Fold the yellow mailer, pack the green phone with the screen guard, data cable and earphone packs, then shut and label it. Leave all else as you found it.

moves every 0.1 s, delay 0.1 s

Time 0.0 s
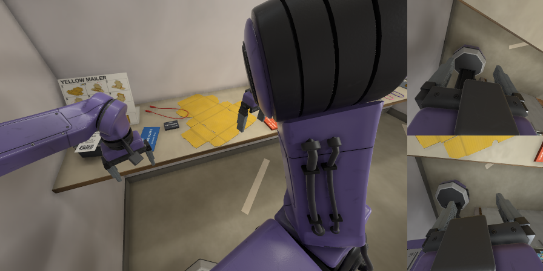C545 R541593360500600500584500554094e517510284 L444606321500600500584500554094e400539249 E466545

hold
E491500
E467498
E434497
E401495
E377494
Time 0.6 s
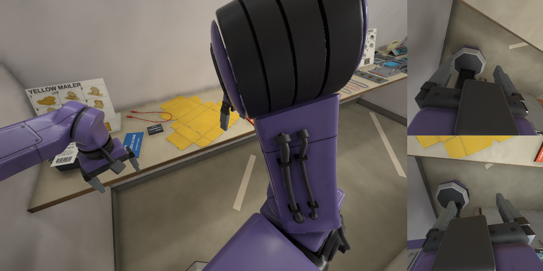C544 R519593366500600500574500568094e508510287 L429606310500600500574500568094e399539233 E457544

E367493
E373493
E393494
E426496
hold
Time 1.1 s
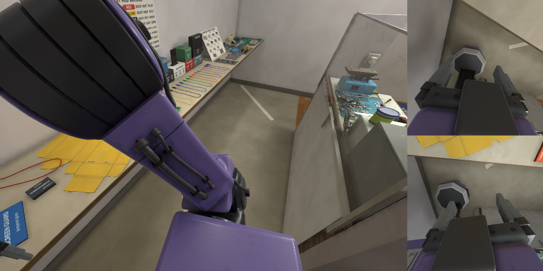C542 R428594349500600500514500599094e470511282 L394606250500600500514500599094e419540170 E417542

hold
hold
hold
hold
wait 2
R485500485500500500460 L500500500500500500460
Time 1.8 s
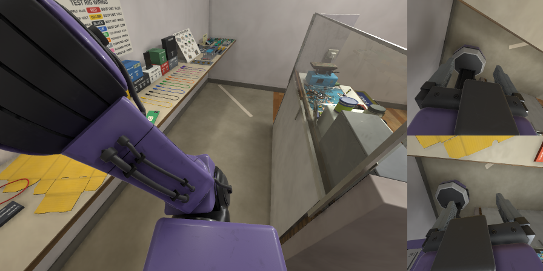C542 R421594344500600500508500600094e467511280 L393606243500600500508500600094e423540166 E414542

R471500469500500500460 L500500500500500500460
R461500459500500500460e497504489 L500500499500500500460
R460500457500500500460e500501497 L499500499500500500460
R460500457500500500460e502498507 L500500500500500500464
R463500460500500500478e499499508
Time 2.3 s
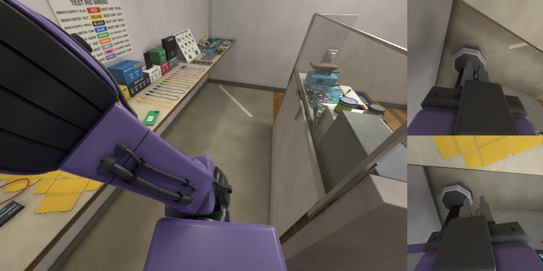C542 R405594328501600501508499600012e466512277 L393606244500600500508500600000e423540166 E414542

R474500473
R487500487499500501500
hold
hold
hold
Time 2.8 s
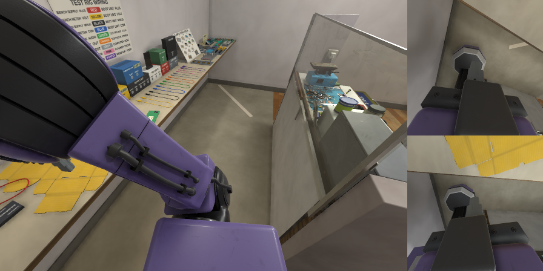C542 R398594321500600500508500600000e465512279 L393606244500600500508500600000e423540166 E414542

hold
R500499500
R500496500e500496500 L500496499e500496499
R501490500e500490500 L500490500e500490499
R501483500e500483500 L500482500e500483500
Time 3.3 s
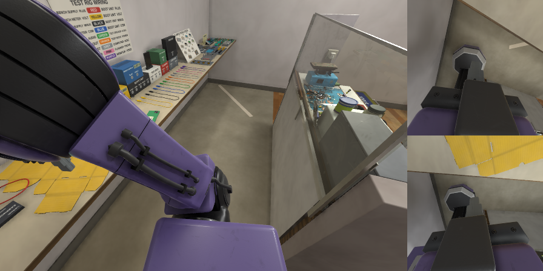C542 R398594321500600500508500600000e465512279 L393606243500600500508500600000e423540166 E414542

R501477500e500478500 L500477500e500478500
R500471500e501475500 L501471500e501474500
R500470500e501475500 L500471500e501473500
R500473500e501475500 L500473500e501474500
R500476500e500476500 L500476500e500476500
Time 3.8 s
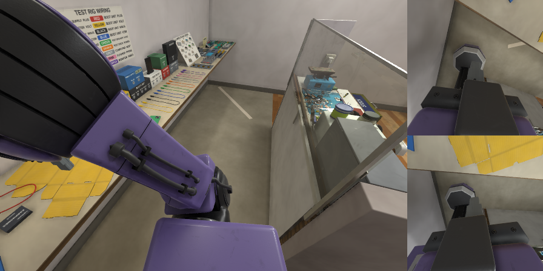C542 R398592321500600500508500600000e466511278 L393605244500600500508500600000e423539166 E414542

R500476500e500476500 L500476500e500476500
R500476500e500476500 L500476500e500476500
R500476500e500476500 L500477500e500476500
R500476500e500476500 L501476500e500476500
R500477500e500476500 L501477500e500477499
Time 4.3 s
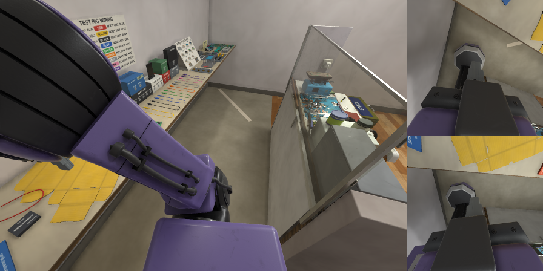C542 R398592321500600500508500600000e466512279 L393605244500600500508500600000e424540166 E414542

R500476500e500476500 L500476500e500476499
R500476500e500476500 L500476500e500476500
R500477500e500476500 L500476500e500476500
R500481500e498477500 L500481500e499478500
R501488500e498482500 L500488500e498484500
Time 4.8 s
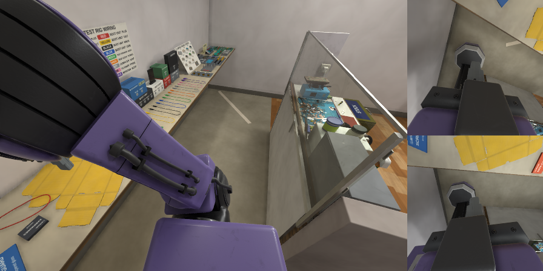C542 R398593321500600500508500600000e466512279 L393605244500600500508500600000e423540166 E414542

hold
hold
R499499499
hold
hold
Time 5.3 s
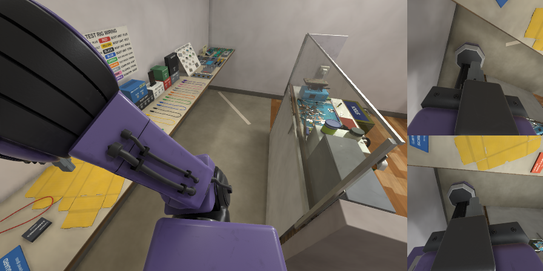C542 R398594321500600500508500600000e465512278 L393607244500600500508500600000e423540166 E414542

hold
B500500499
B501500495
B501500488
R500500501 B502500480
B503500473
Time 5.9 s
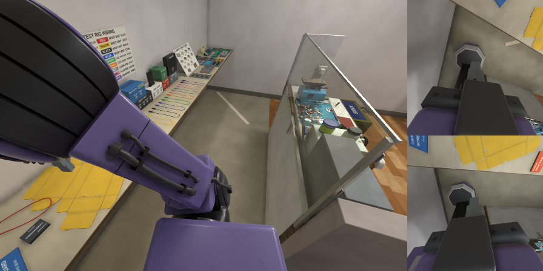C542 R398594321500600500508500600000e465512279 L393607244500600500508500600000e422540167 E414542

R501500502 B504500467
B505500461
L500499501 B506500454
B506500448
R501500501 B506500443
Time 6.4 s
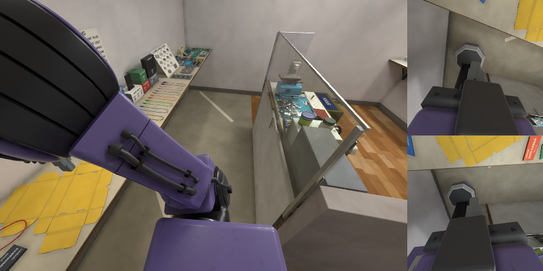C542 R398594321500600500508500600000e465512279 L393607244500600500508500600000e423540166 E414542

L501500501 B507500438
B508499433
B509499429
B509499426
R500500501 B509499423
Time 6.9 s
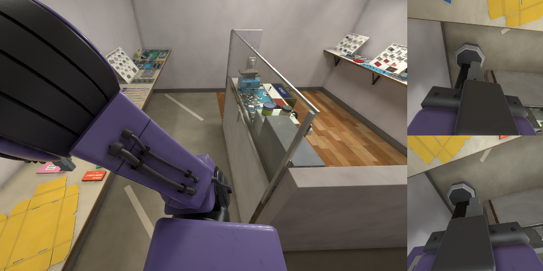C542 R398594321500600500508500600000e465512279 L393606244500600500508500600000e423540166 E414542

B509499420
L501499501 B510499418
B510499417
B510499416
B510499416
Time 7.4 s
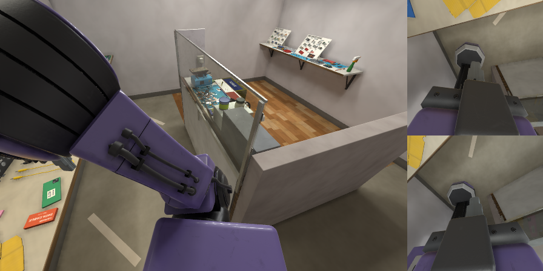C542 R398594321500600500508500600000e465512279 L393606244500600500508500600000e423540166 E414542

B510499416
B509499417
B509499419
B509499421
B509499424
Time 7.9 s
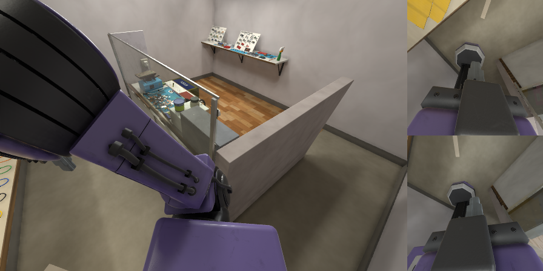C542 R398594321500600500508500600000e465511279 L393606244500600500508500600000e423540166 E414542

B509499428
B508499432
B507499436
B507499440
R501499499 B506499446
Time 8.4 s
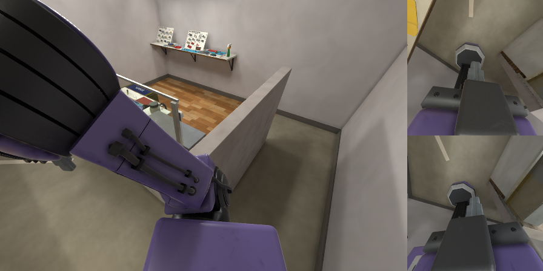C542 R398594321500600500508500600000e466511279 L393607244500600500508500600000e423540166 E414542

L500500499 B505499452
B505499458
B505499464
R499500499 B503499471
R499500499 L500500499 B502499477
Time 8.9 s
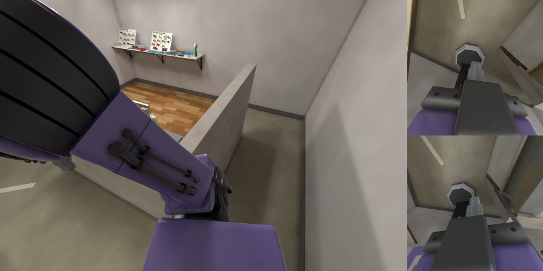C542 R398594321500600500508500600000e465511279 L393606244500600500508500600000e423540166 E414542

B502499484
R500499498 L501499498 B501499491
B502499497
B507499499
R500500500 B516499501
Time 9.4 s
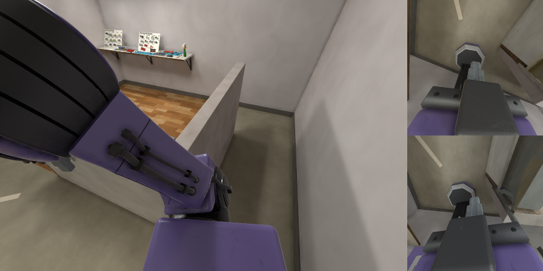C542 R398594321500600500508500600000e465512278 L393606243500600500508500600000e423540166 E414542

B525500503
B534500506
B542500506
R497501499 B549500505
B555500505
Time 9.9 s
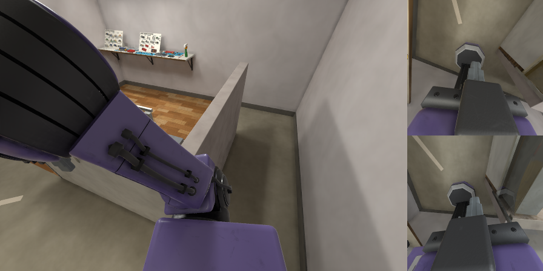C542 R398594321500600500508500600000e465512278 L393606243499600500508500600000e423540166 E414542

B560501504
B564501504
B567501503
B570501501
B570501501
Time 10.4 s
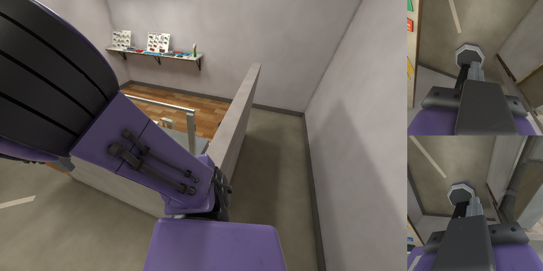C542 R398594321500600500508500600000e461512279 L393606243500600500508500600000e419540166 E414542

B569501500
B568501500
B565501499
B560501498
B555500498
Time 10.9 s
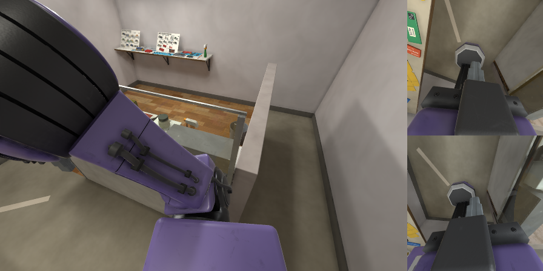C542 R398594321500600500508500600000e463512279 L393607243500600500508500600000e420540166 E414542

B549500498
B542500499
B534501500
B525501499
B516500498
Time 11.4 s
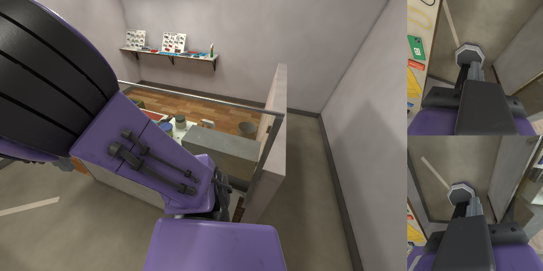C542 R398594321500600500508500600000e466512278 L393607243500600500508500600000e424540166 E414542

B508500498
B502500502
B499500507
B499500515
B500500522
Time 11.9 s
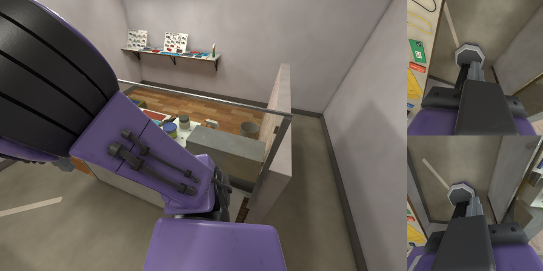C542 R398594321500600500508500600000e465512278 L393606243500600500508500600000e423540166 E414542

R498500498 B500500529
B500500534
L500500499 B500500540
B500500546
B500500552
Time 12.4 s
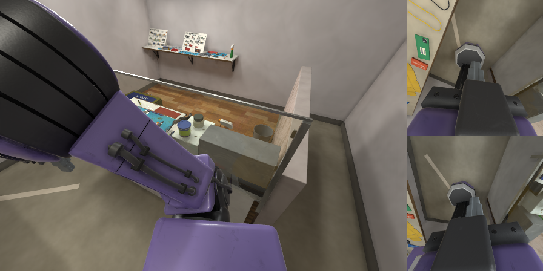C542 R398594321500600500508500600000e465512278 L393606243500600500508500600000e423540166 E414542

R499500499 B500500556
B500500561
R500500499 L500500499 B500500566
B500500570
B500500573
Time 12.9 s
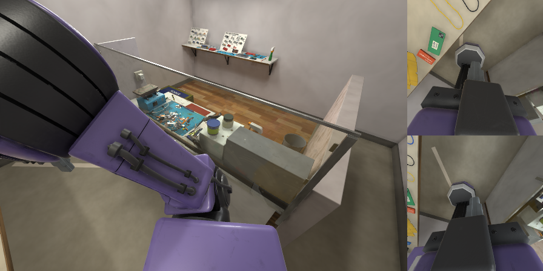C542 R398594321500600500508500600000e465512278 L393607243500600500508500600000e423540165 E414542

R500499499 B500500576
B500500579
B500500581
B500500583
B500500584
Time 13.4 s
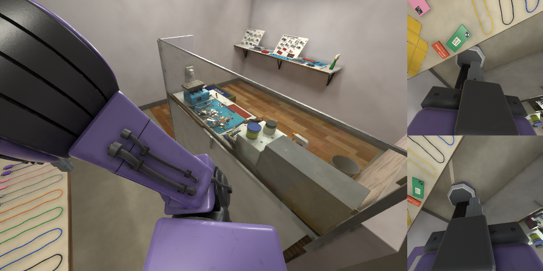C542 R398594321500600500508500600000e464512277 L393606243500600500508500600000e425540163 E414542

R501500499500499500500 B500500585
B500500585
B500500585
B500500584
B500500583
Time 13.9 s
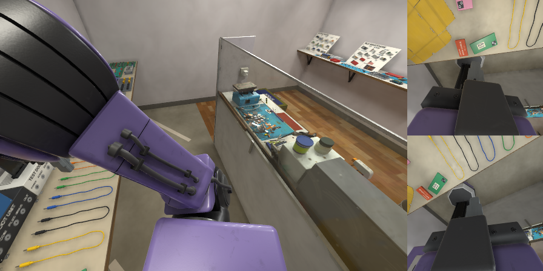C542 R398594320500600500507500600000e465512279 L393606243500600500508500600000e423540166 E414542

B500500580
B500500578
B500500575
B500500571
B500500567
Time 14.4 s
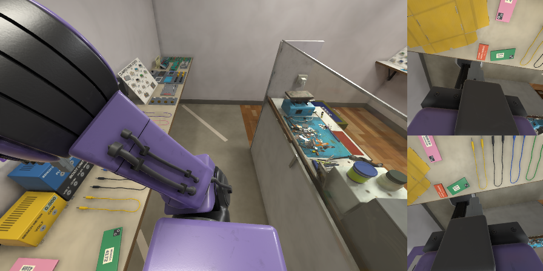C542 R398594320500600500507500600000e465512279 L393606243500600500508500600000e423540166 E414542

B500500563
B500500559
R501500501 B500500553
B500500548
B500500542
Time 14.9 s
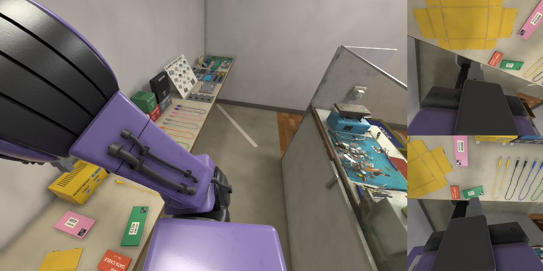C542 R398594321500600500507500600000e464512278 L393606243500600500508500600000e424540164 E414542

B500500536
R500500501500501500500 B500500530
L500500501 B500500524
R501500501 B500500517
L500500502 B500500511
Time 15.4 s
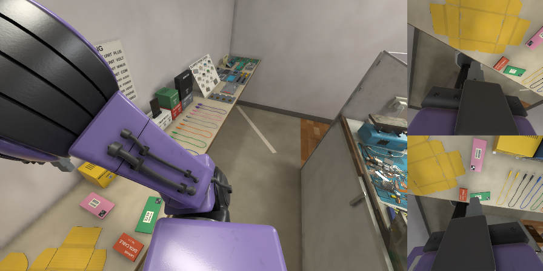C542 R398594321500600500508500600000e465512279 L393606243500600500508500600000e423540166 E414542

hold
hold
hold
hold
R500499500
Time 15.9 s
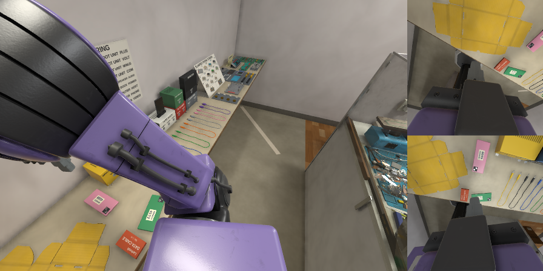C542 R398594321500600500508500600000e465512278 L393606244500600500508500600000e423540166 E414542

hold
hold
hold
E502501
E514503
E538506
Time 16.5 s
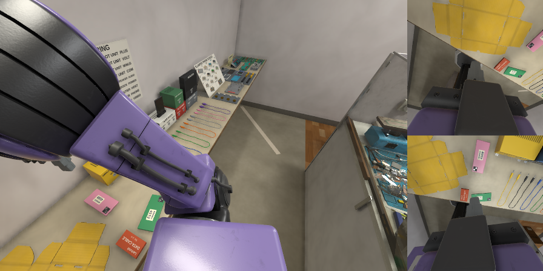C542 R399594322500600500510500600000e466511279 L393606245500600500509500600000e422540167 E415542

E568511
E599516
E626520
E646524
E657526
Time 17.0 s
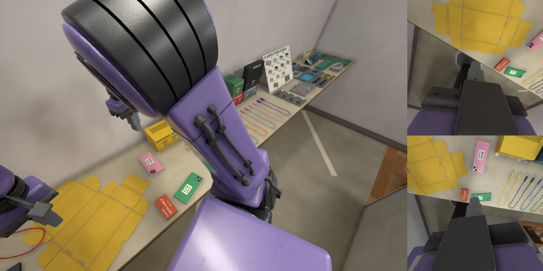C547 R459592360500600500559500581000e495510289 L415605296500600500559500581000e400538214 E445547

E658526
E651524
E635522
E612518
E582513
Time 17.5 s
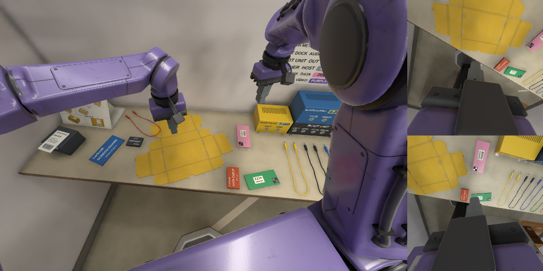C554 R554590353500600500598500521000e533508277 L479603336500600500598500521000e413536284 E487554

E548508
hold
hold
hold
hold
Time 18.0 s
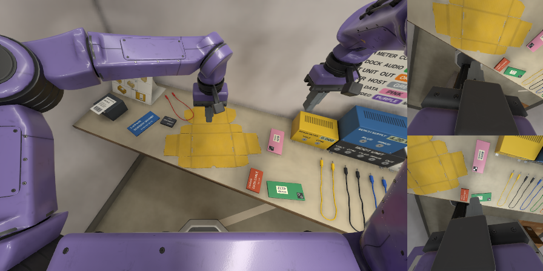C556 R580590338500600500600500499000e542507268 L502602337500600500600500499000e427535302 E500556

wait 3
L500500502501500500500
L500501506503498500500
L501502512506496499500
L501502520509495499500
L502502527513493498500
L503502534517492496500e498504502
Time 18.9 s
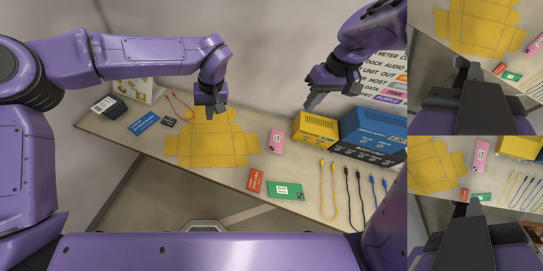C556 R580590338500600500600500499000e542507268 L502603342500600507600499503000e427536302 E500556

L504500540520490494500e497506503
L505497545522489493500e498507504
L508493549524489490500
L511489552527490487500
L515484552528492484500
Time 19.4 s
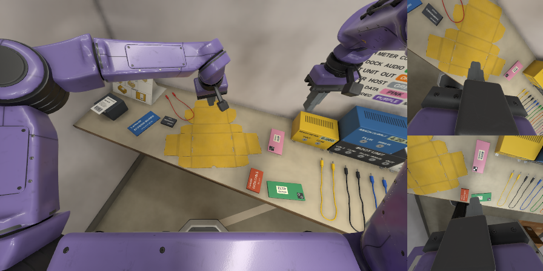C556 R580590338500600500600500499000e542507268 L505602363507591541597484518000e427539304 E500556

L518479549528494482500
L523475545528497479500
L527472539527500476500e498509504
L532470530524505474500e498508503
L536471519521510474500e497509503
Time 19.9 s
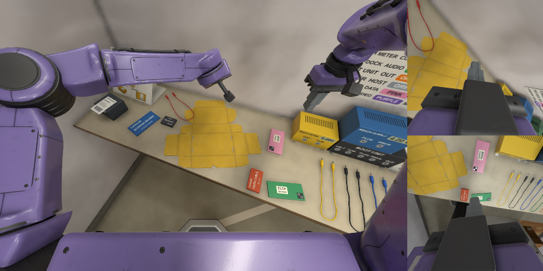C556 R580590338500600500600500499000e542507268 L515591384528559575585448509000e426542305 E500556

L540474508517516475500e497511504
L541481496512520476500e497511504
L541489484507524479500e497512504
L538500473501527484500e496514505
L534513465496528490500e496515505
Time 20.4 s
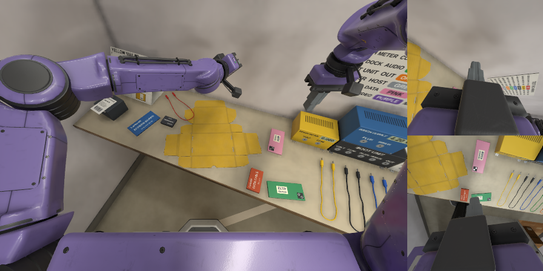C556 R580589338500600500600500499000e542507268 L534582384566527571557421477000e426547307 E500556

L527526460492528496500e497515505
L519539457488527503500
L508550458486524510500e498514504
L496558461484520516500e497513503
L483565468484515522500e498513503
